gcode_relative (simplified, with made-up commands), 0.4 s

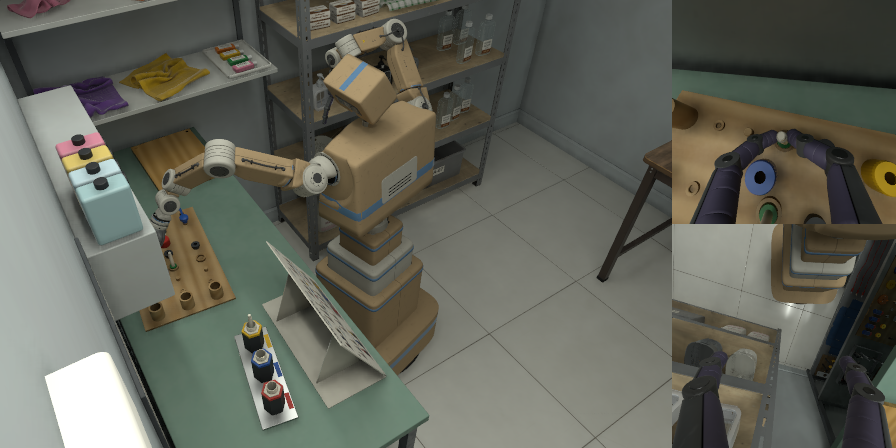R 314 -146 238, 0 0 -100, 0 100 0, 126, tips 0 -74 146, 0 74 147. L 343 762 69, 6 58 -81, 100 -10 0, 7, tips 0 10 146, 0 -13 147. Base. Camera -976 1237 1400, 50 -53 -68, -73 -68 -1

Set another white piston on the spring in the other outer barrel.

T2 G91 G1 X-6.0 Y0.3 Z24.9 A-0.1 B0.1 C0.5 S0.0
T2 M100 (thumb) 0.0 -7.6 -3.9
T2 M100 (index) 0.0 11.1 -6.9
